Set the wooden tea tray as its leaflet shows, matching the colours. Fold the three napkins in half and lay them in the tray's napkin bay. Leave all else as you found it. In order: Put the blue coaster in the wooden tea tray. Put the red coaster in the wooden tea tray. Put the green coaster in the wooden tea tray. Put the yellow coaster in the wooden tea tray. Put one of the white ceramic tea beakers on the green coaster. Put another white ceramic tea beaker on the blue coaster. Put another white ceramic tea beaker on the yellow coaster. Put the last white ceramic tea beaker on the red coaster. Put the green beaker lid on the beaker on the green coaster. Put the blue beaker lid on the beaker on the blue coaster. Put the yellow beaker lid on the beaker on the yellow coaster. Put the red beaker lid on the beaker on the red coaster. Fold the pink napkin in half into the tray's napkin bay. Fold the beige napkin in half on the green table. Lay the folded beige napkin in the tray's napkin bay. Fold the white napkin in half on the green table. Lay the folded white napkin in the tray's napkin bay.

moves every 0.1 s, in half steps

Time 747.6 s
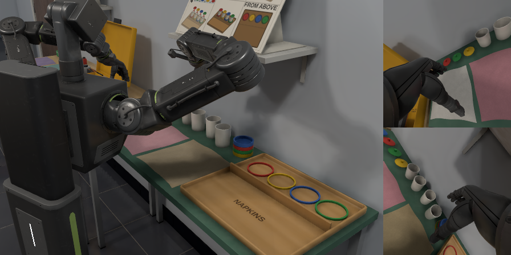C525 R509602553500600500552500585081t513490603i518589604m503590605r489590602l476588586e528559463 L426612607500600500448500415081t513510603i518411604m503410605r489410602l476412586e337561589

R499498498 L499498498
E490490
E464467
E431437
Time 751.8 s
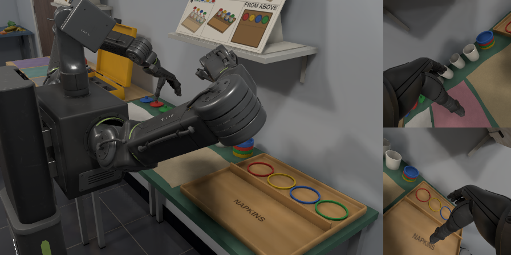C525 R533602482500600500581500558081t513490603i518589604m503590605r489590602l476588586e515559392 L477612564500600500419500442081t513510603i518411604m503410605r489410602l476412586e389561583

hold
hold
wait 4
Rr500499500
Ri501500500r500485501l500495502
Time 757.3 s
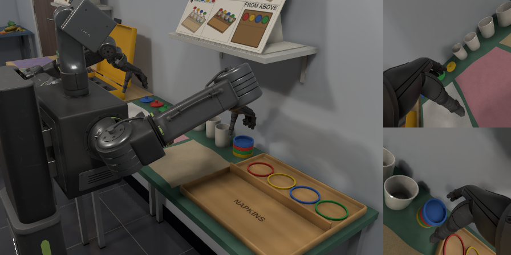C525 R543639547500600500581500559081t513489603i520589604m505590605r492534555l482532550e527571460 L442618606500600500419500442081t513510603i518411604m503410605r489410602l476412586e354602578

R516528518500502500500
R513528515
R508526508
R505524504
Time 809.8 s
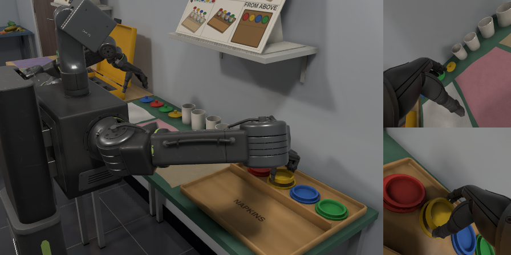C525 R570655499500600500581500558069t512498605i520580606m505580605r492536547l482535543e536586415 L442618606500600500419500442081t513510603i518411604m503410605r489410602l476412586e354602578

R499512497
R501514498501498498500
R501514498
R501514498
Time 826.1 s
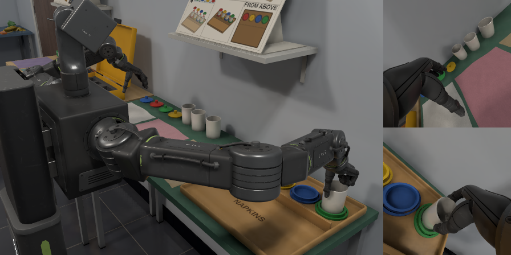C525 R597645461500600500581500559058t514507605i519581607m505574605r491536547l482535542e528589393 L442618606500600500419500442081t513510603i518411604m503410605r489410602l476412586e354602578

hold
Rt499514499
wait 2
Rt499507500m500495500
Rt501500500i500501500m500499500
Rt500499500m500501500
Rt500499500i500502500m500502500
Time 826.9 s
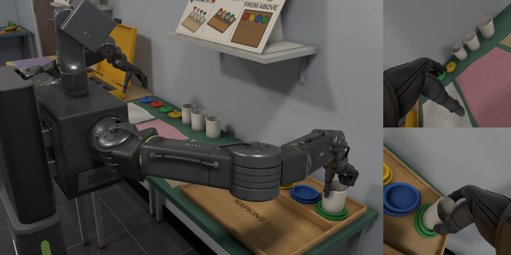C525 R597645461500600500581500559060t514505605i519582607m505575605r491536547l482535542e528589393 L442618606500600500419500442081t513510603i518411604m503410605r489410602l476412586e354602578

Rt500498500m500502500
Rt500497500m500503500
Rt500487499i500504499m500511500r500500501l500499503
Rt499488499i501507498r500498505
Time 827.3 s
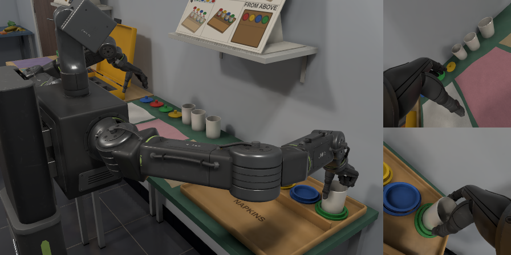C525 R597645461500600500581500559073t514497605i519583606m505582606r491536548l482535544e528589393 L442618606500600500419500442081t513510603i518411604m503410605r489410602l476412586e354602578

Rm500508500r500499504l501498505
Rl500499502
Rr500500502l500500501
Rl500500501
Rr500500502
Rr500500502
Rl500500501
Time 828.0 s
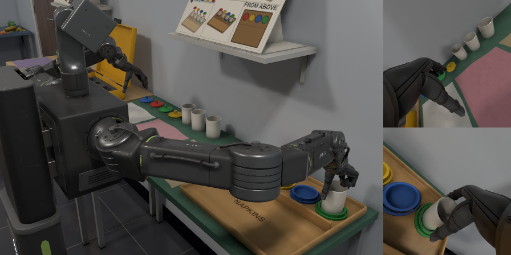C525 R597645461500600500581500559081t513492604i520589604m505587605r492534554l482533548e528589393 L442618606500600500419500442081t513510603i518411604m503410605r489410602l476412586e354602578

Ri500499500r500500502l500500501
Rl500500501
Rl501500501
Rr500499501
R498494499l501500501
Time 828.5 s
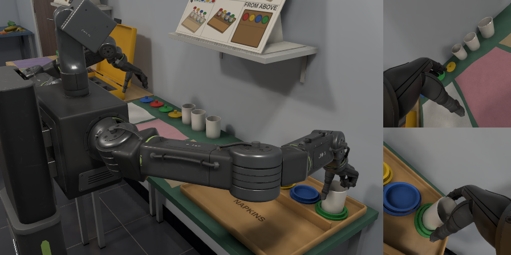C525 R597645461500600500581500559081t513492604i520588604m505587605r492534556l482533549e528589393 L442618606500600500419500442081t513510603i518411604m503410605r489410602l476412586e354602578

R498486499
R498474499
R499462497
R498454499
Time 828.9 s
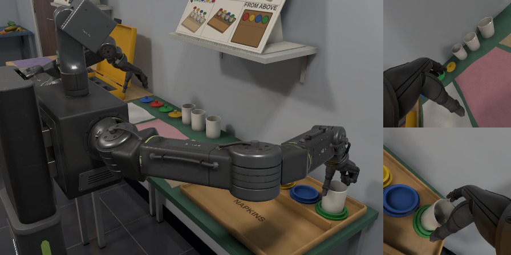C525 R597641461500600500581500559081t513492604i520588604m505587605r492533556l482533550e528589393 L442618606500600500419500442081t513510603i518411604m503410605r489410602l476412586e354602578

R497452501501502498500
R491458511
R480468526
R471480537
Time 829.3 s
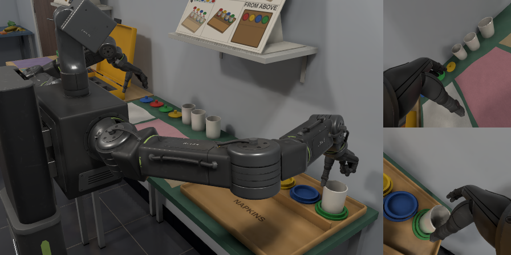C525 R596636463500600501581499558081t513492604i520588604m505587605r492533556l482533550e527587393 L442618606500600500419500442081t513510603i518411604m503410605r489410602l476412586e354602578

R465488544
R466492542e506484516
R471494535
R481496524
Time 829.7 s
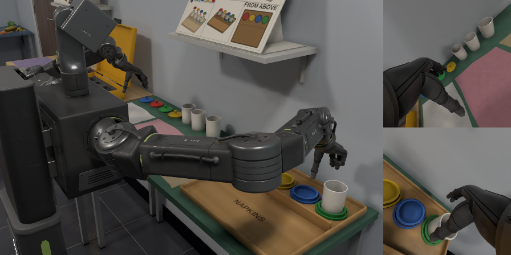C525 R591634470500600500581499558081t513492604i520588604m505587605r492533556l482533550e528585395 L442618606500600500419500442081t513510603i518411604m503410605r489410602l476412586e354602578

R488498512
hold
hold
hold
B500501500
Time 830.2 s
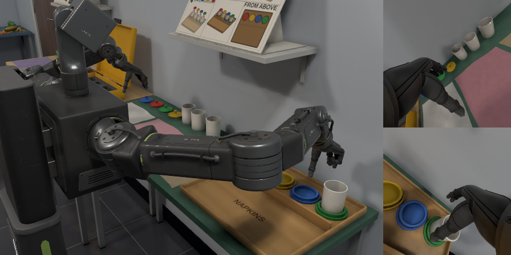C525 R590634471500600500581499558081t513492604i520588604m505587605r492533556l482533550e528584395 L442618606500600500419500442081t513510603i518411604m503410605r489410602l476412586e354602578

B500507500
B500519500
B500533500
B500544500
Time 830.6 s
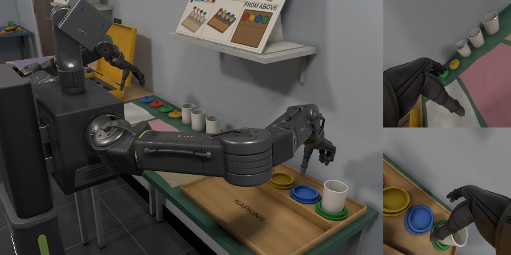C525 R585634479500600501581499558081t513492604i520588604m505587605r492533556l482533550e524584401 L436618613500600500419500442081t513510603i518411604m503410605r489410602l476412586e349602584

B500553500
B500559500
B500562500
B500560501
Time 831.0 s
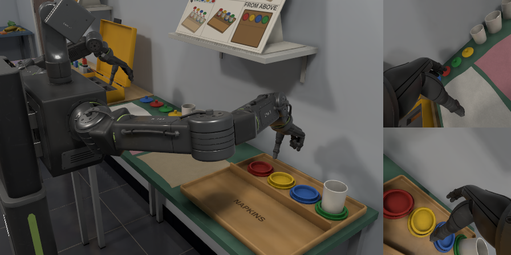C525 R569634500500600500581499558081t513492604i520588604m505587605r492533556l482533550e510585421 L421618634500600500419500442081t513510603i518411604m503410605r489410602l476412586e335602604

B500556501
B500549500
B500538500
B500526500
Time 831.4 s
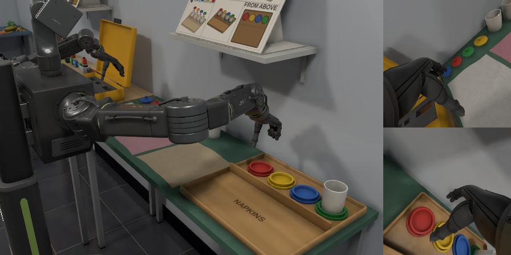C525 R558634517501600500581499558081t513492604i520588604m505587605r492533556l482533550e497585439 L409619651500600499419500441081t513510603i518411604m503410605r489410602l476412586e323602621

B500512500
hold
hold
R495500507 B500500500
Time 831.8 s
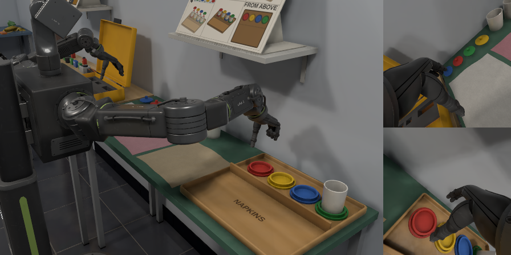C525 R557634517500600501581499558081t513492604i520588604m505587605r492533556l482533550e495585441 L409618651500600500419500442081t513510603i518411604m503410605r489410602l476412586e321602623

R486496522
R476496540
R471498551
R463502565
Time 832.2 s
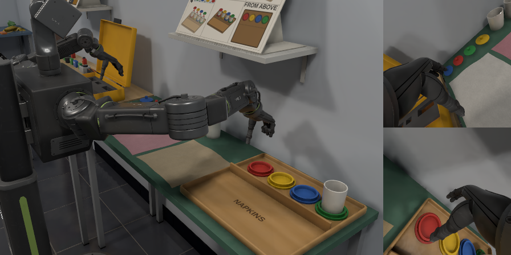C525 R554634523500600500581499558081t513492604i520588604m505587605r492533556l482533550e497584444 L409618652500600500419500441081t513510603i518411604m503410605r489410602l476412586e321602623

R456502581
R448500593e520478563
R445500600e521478572
R443500604e518476578
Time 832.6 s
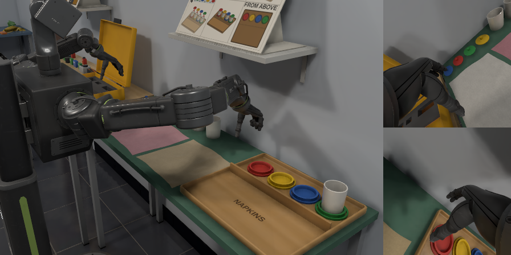C525 R546634538500600500581500558081t513492604i520588604m505587605r492533556l482533550e500581452 L409618652500600500419500441081t513510603i518411604m503410605r489410602l476412586e321602623

R443500604e517478586
R443500604
R443500604
R441500603
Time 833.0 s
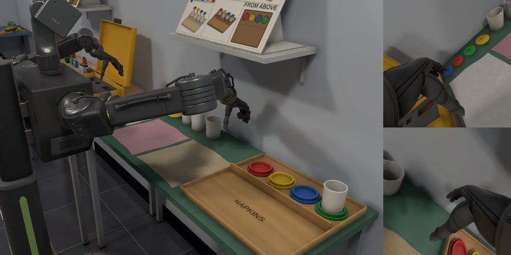C525 R539635553500600500581500558081t513492604i520588604m505587605r492533556l482533550e502578466 L409618652500600500419500441081t513510603i518411604m503410605r489410602l476412586e321602623

R442500603
R443500604e498490600
R443502604e492490603
R445502600e488492602
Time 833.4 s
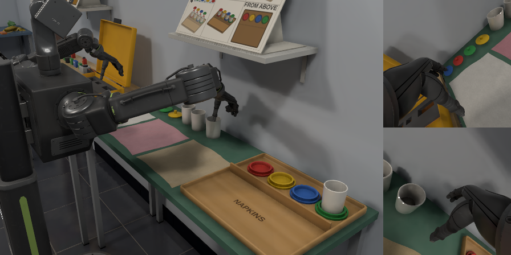C525 R529635572500600500581500558081t513492604i520588604m505587605r492533556l482533550e502576482 L409618652500600500419500441081t513510603i518411604m503410605r489410602l476412586e321602623

R447502595
R454504580
R464510563
R477518538
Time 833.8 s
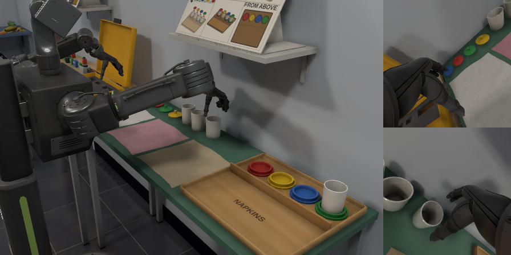C525 R522636585500600500581500558081t513492604i520588604m505587605r492533556l482533550e500576495 L408619652500600500419500441081t513510603i518411604m503410605r489410602l476412586e321602623

R487522519
R496518505
hold
hold
